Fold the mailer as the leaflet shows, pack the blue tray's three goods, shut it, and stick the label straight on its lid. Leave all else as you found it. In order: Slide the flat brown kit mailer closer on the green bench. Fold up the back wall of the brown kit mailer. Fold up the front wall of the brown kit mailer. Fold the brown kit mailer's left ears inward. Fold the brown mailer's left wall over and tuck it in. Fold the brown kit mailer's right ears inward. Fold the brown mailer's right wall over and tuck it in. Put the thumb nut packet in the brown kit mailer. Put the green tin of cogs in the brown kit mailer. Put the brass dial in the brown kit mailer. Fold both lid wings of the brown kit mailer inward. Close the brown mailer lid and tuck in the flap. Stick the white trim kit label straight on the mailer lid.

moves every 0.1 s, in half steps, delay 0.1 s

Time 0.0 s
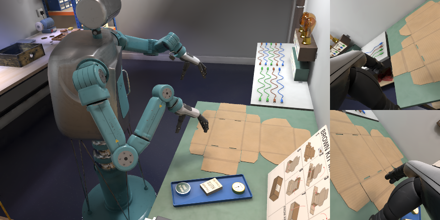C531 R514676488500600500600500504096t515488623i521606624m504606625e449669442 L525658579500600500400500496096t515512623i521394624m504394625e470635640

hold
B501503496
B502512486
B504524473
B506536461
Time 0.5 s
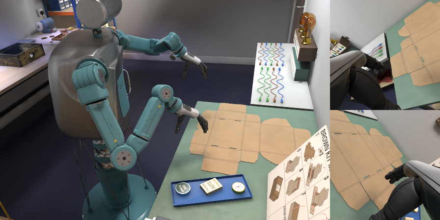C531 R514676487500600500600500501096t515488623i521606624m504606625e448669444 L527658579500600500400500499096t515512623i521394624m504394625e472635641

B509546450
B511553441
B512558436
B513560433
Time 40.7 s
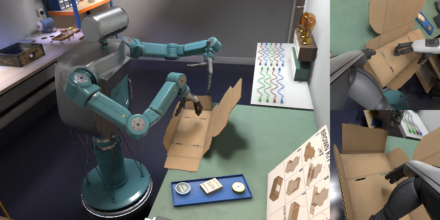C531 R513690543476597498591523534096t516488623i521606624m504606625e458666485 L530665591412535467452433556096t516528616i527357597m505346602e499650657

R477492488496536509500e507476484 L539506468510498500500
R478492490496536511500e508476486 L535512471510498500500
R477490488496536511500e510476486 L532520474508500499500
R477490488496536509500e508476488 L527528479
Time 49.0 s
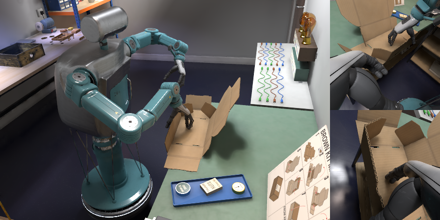C531 R501699529469594486586534538096t516488623i521606624m504607625e454654466 L494675602432565466435470570069t515495625i521412625m504410625e467631692

L501538514482510469500t500500499i500501500m500502500
L502544500482512467500t500495500i500503500m500502500
L500548492482512467500t500501500i500497500
L500548490484510468500
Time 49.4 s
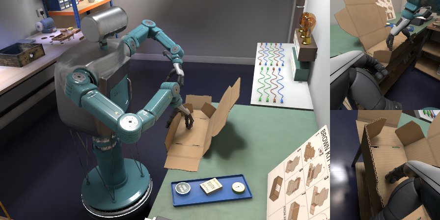C531 R501699529469594486586534538096t515488623i521606624m504606625e454654466 L495683604446575461437495578064t515493624i521415625m504413625e463622694

L500548490484510468500t500501500i500497500
L500548492482512467500
L500548492482512467500m500499500
L502544491484510468500
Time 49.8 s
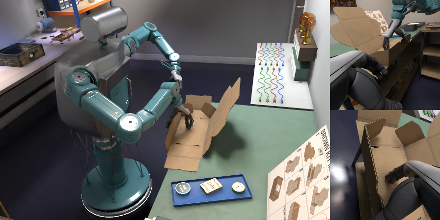C531 R501699529469594486586534538096t515488623i521606624m504606625e454654466 L495693602461580454445520581066t515494625i521413625m504413625e464626694

L501534494487508476500
L501522496493506485500
L501516496496504491500
Rt500501500 L501514496496504491500
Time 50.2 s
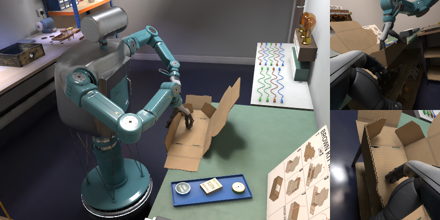C531 R501699529469594486586534538096t515488623i521606624m504606625e454654466 L495700601472581449455536582066t515493625i521413625m504412625e464632693

L502514498494504491500e492522501
Rt500501499 L502514500494502491500e486526503
Rt500500499 L502518500494502491500e484528503
Rt500499500m501515498 L504528491491506483500e481552497
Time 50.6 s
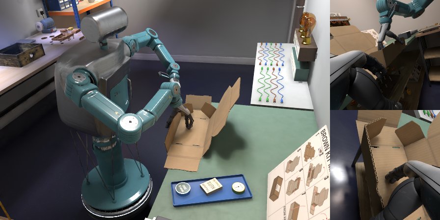C531 R501699529470594486586534538096t515489623i521606624m504606625e455654466 L495702600477581446459542581066t515493625i521413625m504412625e463636693

Rt500499501 L509538482485510474500e473584489
L510544478482510469500e464602480
L512546475482510467500e458608469
L512546475484510468500e458608459
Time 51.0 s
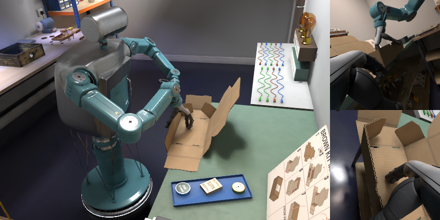C531 R501699529470594486586534538096t515486623i521606624m504606626e455654466 L496709597487578439472556578066t515493625i521413625m504412625e458652691

Re505498503 L514546475484510468500e466598449
L520552474485510472500
Rt500502501 L527556471488508478500
L541552468493504487500
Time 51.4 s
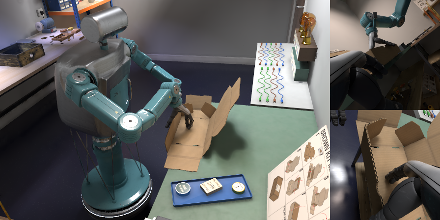C531 R501699529470594486586534538096t515487623i521606624m504606626e455653466 L500719591499571430493570571066t515493625i521413625m504412625e451673681

Rm500515497 L557540469
L573522474
Rt499502500 L575508478
Rm501516496 L550502487
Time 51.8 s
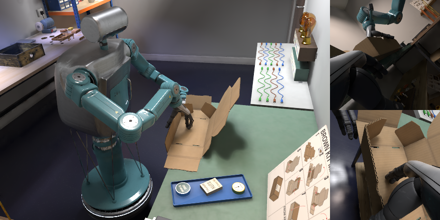C531 R501699529470594486586534538096t516488623i521606624m504606626e455653466 L511727584502569428498572569066t515493625i521413625m504412625e458683668

Rt499501500 L521502494
hold
Rt500499500
Rt500499500
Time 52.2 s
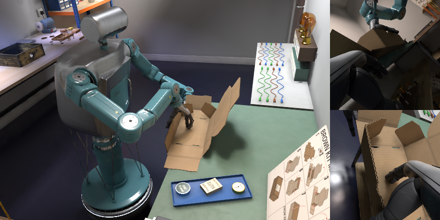C531 R501699529470594486586534538096t515489623i521606624m504606625e455653466 L517727582502569428498572569066t515493625i521413625m504412625e462684664

Rt500499500
Rt500499500
L500502502e503494506
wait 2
Rt500502501
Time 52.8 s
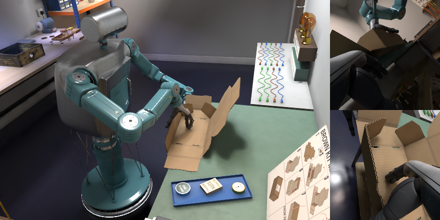C531 R501699529469594486586534538096t515486622i521606624m504607625e455653466 L517727583502569428498572569066t515493625i521413625m504412625e463683665

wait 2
Rm500516497 L502474502t500506500i500495500m500495500
L503446504t500511500i500489500m500489500
Rt500501500 L503432506t500516499i500485500m500483500
Rt500502500 L500430502t500513498i500488499m500480499
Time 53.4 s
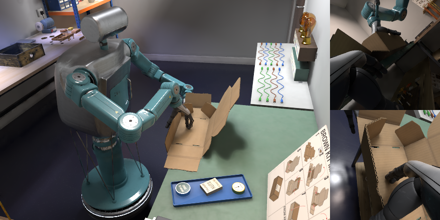C531 R501699529469594486586534538096t515487623i521606624m504607625e455653466 L517722583502570428498572570077t515499625i521407626m504408626e462681668

R498520498m502514497 L498432490i500493499m500482498e506470529
Rm502512497 L494438477m500487497e510474522
Rt498501500m502511498 L491448463e512484510
L491460461m500495498e513492502
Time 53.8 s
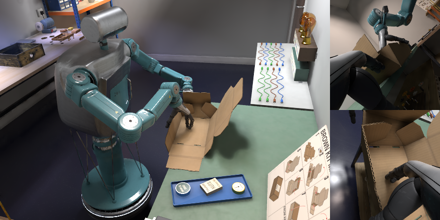C531 R501699529470594486586533538096t517489623i521606624m503610625e455653466 L516708581502570428498572570096t515512623i521395625m504390625e463675674

Rt498501500m502510499 L501480496m500497499
Rm502509499 L511498539i500498499m500498499
Rt498502500 L515508560500500502500m501500500
Rt499503500m502508499 L517506556499498506500m501501500
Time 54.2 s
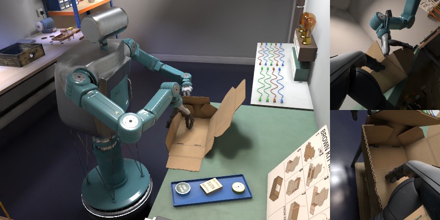C531 R501699529470594486586533538096t515490623i521606624m504609625e455654466 L516702581502570428498572569096t515512623i521396625m504388624e464673676

L514498534502494520500m500502500
Rm502507499 L512488512504490532500m500503501
L512482500503488536500m500504501
Rm502506500 L512482498503488538500e507486507
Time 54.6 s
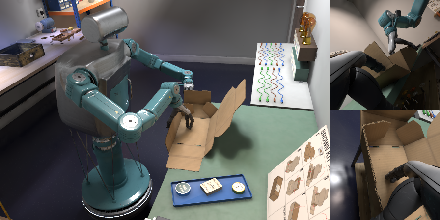C531 R501699529470594486587533538096t515492623i521606624m504609625e455654466 L518701589496570429486570570096t515512623i521398625m504390624e464669679

L512482498503488538500e509484506
Rm502506500 L514482497503486538500e514478508
Rt500501500m502505500 L525488493503486536500
L536492487503488536500
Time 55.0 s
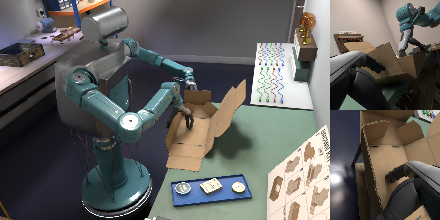C531 R501699529470594486586533538096t515492623i521606624m504609625e455653466 L520697588483569430461561569096t515512623i521398625m504393625e466665680

Rm502504500 L544496484503488538500
L545496481503486538500i500495498
L545496481503486538500
Rm503503501 L546496483503488538500i501494498
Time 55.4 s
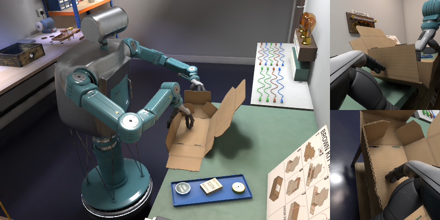C531 R501699529470594486586533538096t516493623i521606624m504608625e455653466 L528696585471564429440545565096t515512623i521398625m504393625e473664677

L547502479503488536500i501493497
L546508473503486536500
Rm502502501 L545512471503486538500
L547514471505488538500
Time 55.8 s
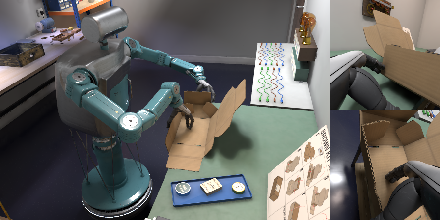C531 R502699529470594486587533537096t516492623i521606624m504608625e455653466 L537695581461556427424525560096t515512623i521395624m504393625e481664671

L547516469505488538500i500497499e543494457
Rm502502501 L543516470504488534500i500498499e537492460
Rm502501501 L527510481502492520500i500499500
L511504494
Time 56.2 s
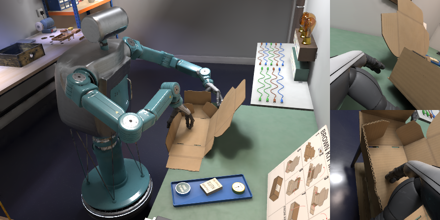C531 R502699529470594486587533538096t516492623i521606624m504608625e455654466 L546698574453546425415501553096t515512623i521394624m504393625e489663661

L502502502500498502500
Rm502501501
hold
Rm502500501
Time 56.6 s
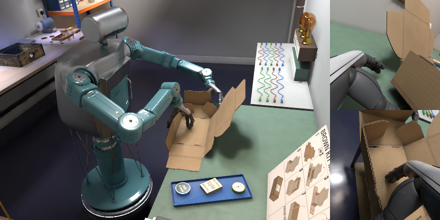C531 R502699529470594486587533538096t516492623i521606624m504608625e455653466 L547698573453545424415498552096t515512623i521394624m504393625e490663660

hold
hold
hold
Rm502499501
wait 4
Rm501498502
Le495510495
Rt500500501 Le488526488
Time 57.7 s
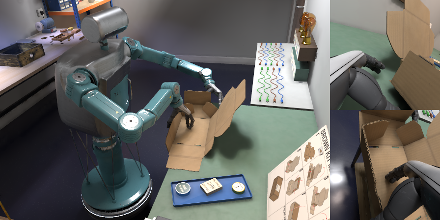C531 R502699529470594486586533538096t516492623i521606624m504607625e455654466 L547698573453545424415498552096t515512623i521394624m504393625e490663660

L502502498e483536483
Le482540481
Rt500502500m502497502 Le481540477
Le483538473
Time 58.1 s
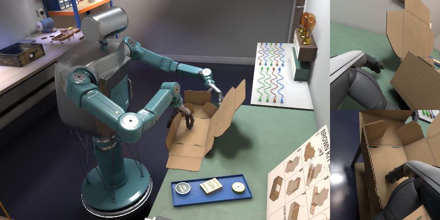C531 R502699529470594486586533538096t516490623i521606624m504607625e455653466 L547698573453545424414498552096t515512623i521394624m504393625e487670657

Le482538469
Rt500502501 Le483538463
Le484536458
Le486532456
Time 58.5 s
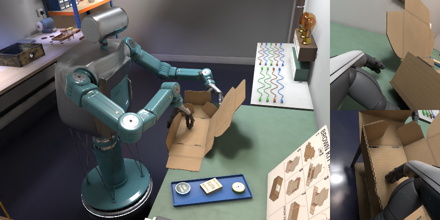C531 R502699529470594486586533538096t516491623i521606624m504607625e455653466 L547698573453545424414498552096t515512623i521394624m504393625e483678651

Rm502497501 Le487530452
Rt500502500 Le489526453
Rt500501500
Rm502496502
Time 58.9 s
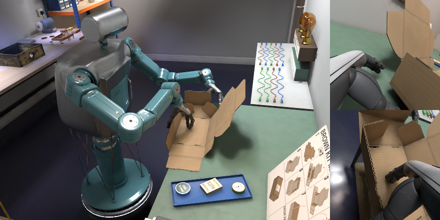C531 R502699529470594486586533538096t516492623i521606624m504607625e455653466 L547698573453544424414498552096t515512623i521394624m504393625e481684641

Rt500501500
hold
Rt500502501
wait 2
Rt500502500
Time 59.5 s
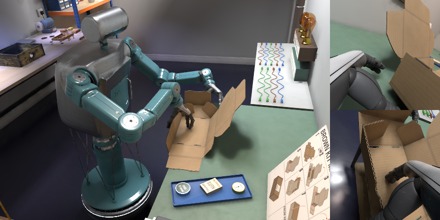C531 R502699529470594486586533538096t516491623i521606624m504607625e455653466 L547698573453545424415498552096t515512623i521394624m504393625e480685640

R491518498498496511500t500501500m501495502 L501502494499502496500
R493518493498486511500 L499502474494510489500
R492518489498478511500t499501500 L497502454491518483500
R493518487498474511500m502495502 L496500444488520480500
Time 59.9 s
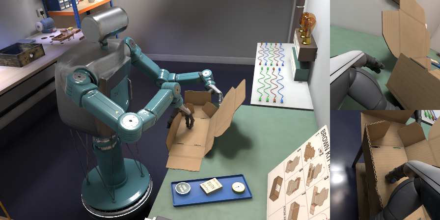C531 R502699528471594484584533543096t517491623i521606624m503607625e455653466 L547698570452545425417504556096t515512623i521394624m504393625e481685638

R494518489496476509500 L492498449491518485500
R495518493498484509500m504497502 L482496459496506503500t502495502
Rt494502500 L474490472504494520500t504495502
Rt494502500m504499501 L468490482507488527500t504496502
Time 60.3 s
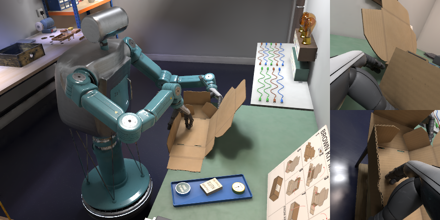C531 R502699527473594480579533552096t518491623i521606624m503604626e454653465 L544697561447544427423510563096t514514622i521394624m504393625e484684631

Rm503500501 L469490485505484528500t503497501
Rm503501501 L471494487504476524500
Rm503502501 L473496489503470518500
Rm502503501 L476496492502470512500t502501500i500502501e445530510
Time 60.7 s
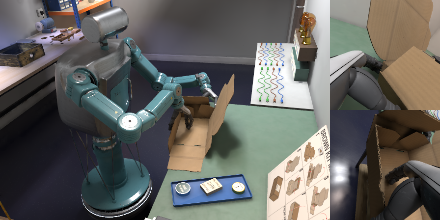C531 R502699527473594480578533552096t514492623i521606624m505602626e454653465 L538695558450538422414493551096t515510624i521393624m504393625e477689635

Rt499501500m502504501 L480496493501476508500
Rt500501500m502505500 L489498494t502502499
Rm502506500 L495502497498496502500
R493518497m502507500
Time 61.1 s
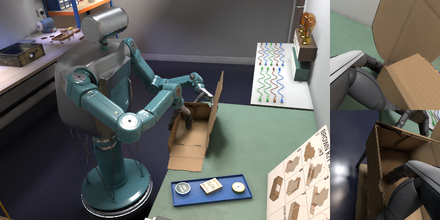C531 R502699527473594480578534553096t514493623i521606624m505603626e454653465 L535694557460536416408488539096t515511623i521394624m504393625e468693637

Rt501500500 L500502498500500500500
Rm501508500
Rm501509500
Lt502499499
Rm501510499
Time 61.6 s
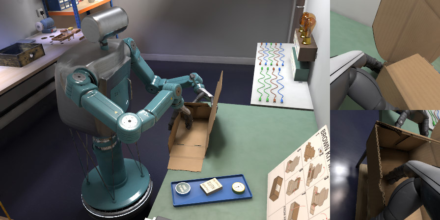C531 R502699527473594480578534553096t515493623i521606624m505603626e454653465 L535694557460536415408488538096t515511623i521394624m504393625e468693636

Rm501511499 Lt503497500
Lt503496501
Rt500497501m500512499 Lt503497501
Rt500496500
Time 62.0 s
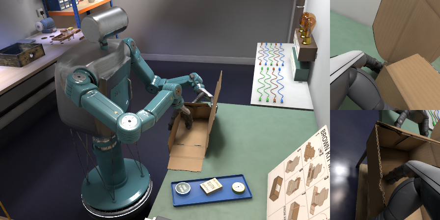C531 R502699527473594480578533553096t515493623i521606624m505603626e454653465 L534694557460536416408488538096t516509622i521394624m504393625e468693637

Rt500496500m500513498 Lt504499500
Lt502499500
Rm500513498
Rm500514498 Lt499495503m500503500
L499502494t498497502m500506500
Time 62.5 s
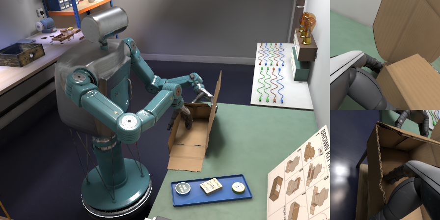C531 R502699527473594480578534553096t515487623i521606624m504604626e454653465 L534694557460536416408488538096t517509622i521394624m504393625e468693637

Rm501515497 L495502493
L493504493t499492501i500503501m500500501
Rt500501500 L493504497t499490502i500505502m500500501
Rm500516497 Lt500491501
